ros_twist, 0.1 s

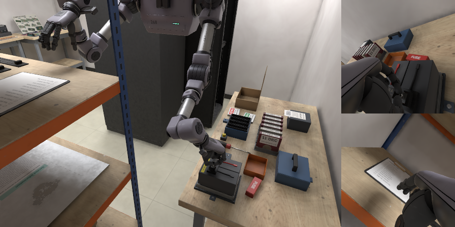R 536 -224 543, 26 -1 -97, 97 5 26, 96, tips 15 -12 123, 26 105 124, 5 106 125, -16 106 122, -40 102 103. L 484 389 118, 0 0 -100, 69 -73 0, 0, tips 14 -36 109, 21 -53 110, 5 -43 65, -12 -41 57, -27 -38 53. Base. Camera 1144 476 755, -79 -33 -52, -39 92 0

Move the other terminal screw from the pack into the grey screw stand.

right_twist: {linear: {x: 0.000, y: 0.000, z: 0.000}, angular: {x: 0.00, y: 0.00, z: 0.00}}
right_gripper: {position: 0.096}
right_thumb: {thumb_x: 0.000, thumb_y: 0.000, thumb_z: 0.000}
right_index: {index_x: 0.000, index_y: 0.000, index_z: 0.000}
right_middle: {middle_x: 0.000, middle_y: 0.000, middle_z: 0.000}
right_ring: {ring_x: 0.000, ring_y: 0.000, ring_z: 0.000}
right_little: {little_x: 0.000, little_y: 0.000, little_z: 0.000}
left_twist: {linear: {x: -0.001, y: -0.002, z: 0.053}, angular: {x: 0.00, y: 0.00, z: 0.00}}
left_gripper: {position: 0.000}
left_thumb: {thumb_x: 0.000, thumb_y: 0.000, thumb_z: 0.000}
left_index: {index_x: 0.000, index_y: 0.000, index_z: 0.000}
left_middle: {middle_x: 0.000, middle_y: 0.000, middle_z: 0.000}
left_ring: {ring_x: 0.000, ring_y: 0.000, ring_z: 0.000}
left_little: {little_x: 0.000, little_y: 0.000, little_z: 0.000}
cmd_vel: {linear: {x: 0.000, y: 0.000}, angular: {z: 0.00}}
